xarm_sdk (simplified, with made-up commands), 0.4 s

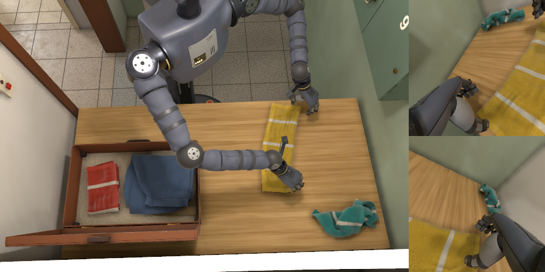R 637 13 88, -5 2 -100, 91 42 -3, 65, tips 15 6 125, 21 86 125, 4 87 125, -13 88 122, -27 89 109. L 448 292 88, -11 -9 -99, -95 -28 13, 65, tips 15 -7 124, 21 -87 125, 4 -86 125, -12 -87 122, -28 -89 109. Base. Camera 661 -430 1402, -28 21 -94, 65 76 -2
right.set_servo_cartesian([636.5, 12.7, 87.7, -178.0, -1.9, 114.8])
right.set_gripper_position(579)
right.move_thumb(15.0, 6.5, 124.7)
right.move_index(21.0, 86.4, 125.2)
right.move_middle(3.7, 87.2, 125.2)
right.move_ring(-12.7, 87.5, 121.6)
right.move_little(-27.2, 88.9, 108.8)
left.set_servo_cartesian([447.7, 291.5, 88.3, 172.6, -3.0, -73.1])
left.set_gripper_position(577)
left.move_thumb(15.2, -6.5, 124.2)
left.move_index(21.3, -86.9, 125.1)
left.move_middle(3.9, -86.4, 125.0)
left.move_ring(-12.3, -87.2, 122.0)
left.move_little(-27.6, -89.4, 109.2)
base.move(0.0, 0.0, 0.0)

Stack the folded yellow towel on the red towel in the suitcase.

right.set_servo_cartesian([600.6, 23.3, 104.3, -179.4, -5.4, 101.8])
right.move_thumb(15.1, 6.6, 124.7)
right.move_index(20.9, 85.7, 125.8)
right.move_middle(3.7, 87.2, 125.1)
right.move_ring(-12.8, 87.6, 121.6)
right.move_little(-27.0, 88.4, 109.2)
left.set_servo_cartesian([460.5, 268.8, 104.1, 176.4, -6.5, -87.0])
left.set_gripper_position(575)
left.move_thumb(15.3, -6.6, 124.2)
left.move_index(21.2, -87.1, 125.0)
left.move_middle(3.9, -86.6, 125.0)
left.move_ring(-12.3, -87.4, 122.0)
left.move_little(-27.4, -89.1, 109.3)
